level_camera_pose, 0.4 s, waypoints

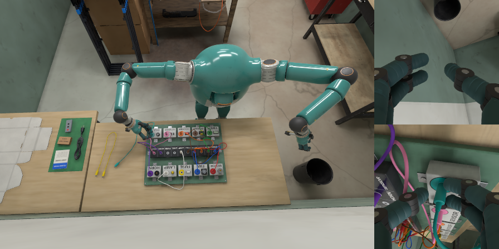R -247 1069 369, 51 85 -13, -9 21 97, 18, tips 0 -18 145, 12 16 146, -12 18 146. L 647 933 265, 62 77 -17, 43 -15 89, 18, tips 0 18 145, 12 -17 146, -12 -18 147. Base. Camera 1951, -1 93 38, 100 1 0
R438767342551585487491521597018t500500500i500500500m500500500 L662733316562577483543485589018t500500500i500500500m500500500 B500500500

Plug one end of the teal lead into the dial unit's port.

R436756343551585487491520598022t500499500i500504502 L662733316562577483543485589019
